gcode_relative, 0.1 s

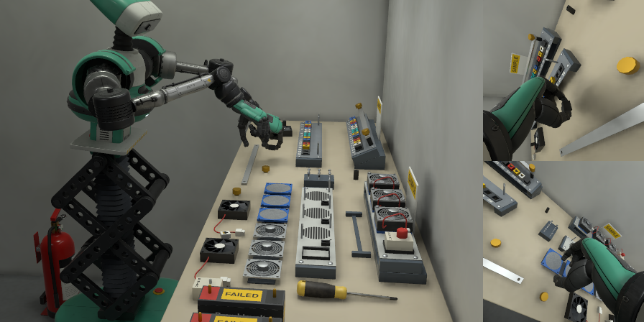R 504 -250 1013, 1 1 -100, 100 0 1, 22, tips 15 21 124, 15 73 125, 6 43 74, -10 40 66, -21 39 59. L 538 57 912, 1 44 -90, -100 2 0, 8, tips 14 -30 124, 17 -62 126, 7 -44 67, -10 -40 59, -21 -40 54. Base. Camera 651 -1946 1509, -10 95 -31, 99 11 -1

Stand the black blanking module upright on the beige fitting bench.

T1 G91 G1 X0.0 Y0.0 Z0.0 A0.0 B0.0 C0.0 S22.2
T2 G91 G1 X0.0 Y0.7 Z0.7 A-7.1 B0.1 C-0.1 S0.0
T2 M100 (middle) 0.0 0.0 -1.6
T2 M100 (ring) 0.1 -0.5 -0.9
